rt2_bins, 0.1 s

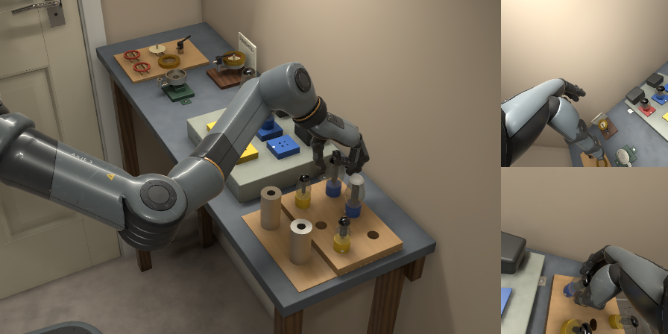R 706 -215 72, -1 0 -100, 94 -34 -1, 36, tips 17 21 124, 26 74 125, 6 74 125, -13 41 66. L 576 230 398, 0 0 -100, -100 0 0, 96, tips 17 13 122, 29 -106 123, 6 -107 125, -18 -107 121. Camera 171 -1111 898, 29 72 -63, 93 -37 0

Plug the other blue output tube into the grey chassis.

0 128 128 128 128 128 128 165 128 124 129 128 128 129 128 129 129 128 128 128 128 128 128 128 128 128 0 128 128 128 128 128 128 128 128 128 128 128 128
